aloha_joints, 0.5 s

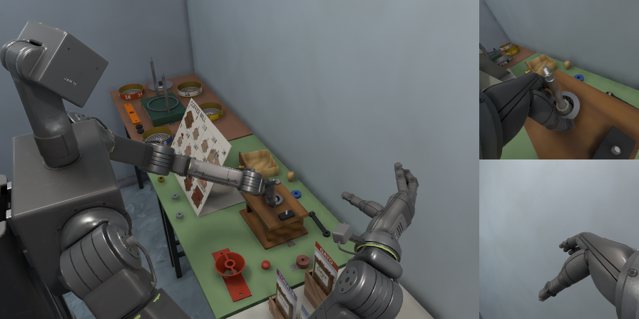R joints 25 38 19 109 98 -54 34, 523 -288 620, 26 96 -6, 89 -21 41, 81, tips 13 -10 103, 18 89 104, 3 90 105, -11 90 102, -24 88 86. L joints 42 28 -61 63 6 -64 124, 635 273 118, 39 -15 -91, -37 -93 0, 38, tips 13 -5 105, 13 -75 105, 5 -37 53, -9 -36 47, -18 -35 43. Torso joints 865. Base. Camera 111 -697 1058, 31 76 -57, 91 -41 -5
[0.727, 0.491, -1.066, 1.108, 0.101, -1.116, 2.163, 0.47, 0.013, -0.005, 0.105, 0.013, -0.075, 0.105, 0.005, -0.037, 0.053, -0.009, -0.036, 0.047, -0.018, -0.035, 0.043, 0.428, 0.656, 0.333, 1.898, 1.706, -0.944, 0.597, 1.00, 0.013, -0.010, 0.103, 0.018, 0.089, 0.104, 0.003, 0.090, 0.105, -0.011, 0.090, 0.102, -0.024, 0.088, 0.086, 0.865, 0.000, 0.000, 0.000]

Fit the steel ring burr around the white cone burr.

[0.727, 0.490, -1.066, 1.108, 0.100, -1.116, 2.164, 0.58, 0.014, 0.002, 0.104, 0.013, -0.081, 0.105, 0.005, -0.036, 0.056, -0.009, -0.034, 0.049, -0.018, -0.034, 0.046, 0.428, 0.656, 0.333, 1.899, 1.706, -0.944, 0.597, 1.00, 0.013, -0.010, 0.103, 0.018, 0.089, 0.104, 0.003, 0.090, 0.105, -0.011, 0.090, 0.102, -0.024, 0.088, 0.086, 0.865, 0.000, 0.000, 0.000]
